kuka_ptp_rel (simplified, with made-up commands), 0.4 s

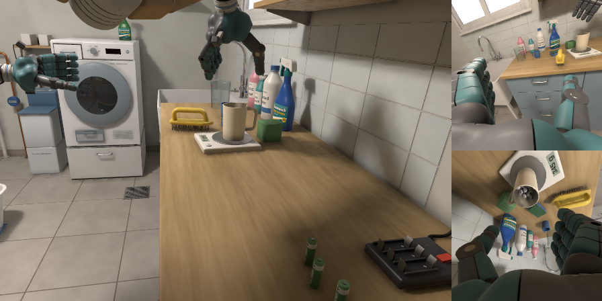R joints 54 28 54 -149 79 77, 795 -343 1155, 49 10 -86, -23 97 -1, 124, tips 0 -76 180, 43 74 184, 14 74 184, -14 74 184, -43 74 184. L joints 2 25 86 110 -34 -10, 620 264 1072, 84 -54 -7, -55 -81 -23, 156, tips 0 97 180, 43 -93 183, 14 -93 183, -14 -93 183, -43 -93 183. Torso joints 707. Camera -13 -841 1247, 78 50 -36, 55 -83 4

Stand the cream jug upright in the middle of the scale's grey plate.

R: PTP_REL {A1 0.10, A2 -0.11, A3 -0.52, A4 -0.07, A5 -0.38, A6 -0.17}
R: GRIP(125.4)
